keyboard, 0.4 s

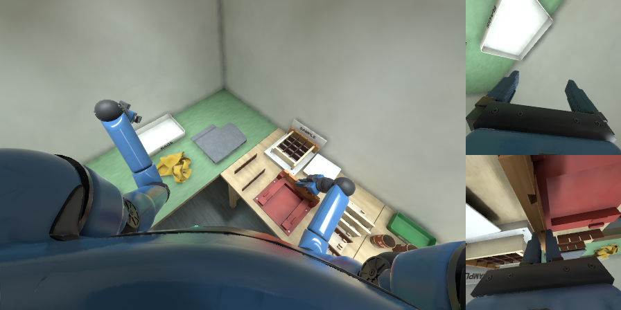R 350 769 296, -36 85 40, -75 0 -67, 14. L -485 510 533, -36 67 65, -83 -55 11, 94. Base. Camera 861, 0 85 52, 100 0 0

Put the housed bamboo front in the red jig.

R> s1 z14
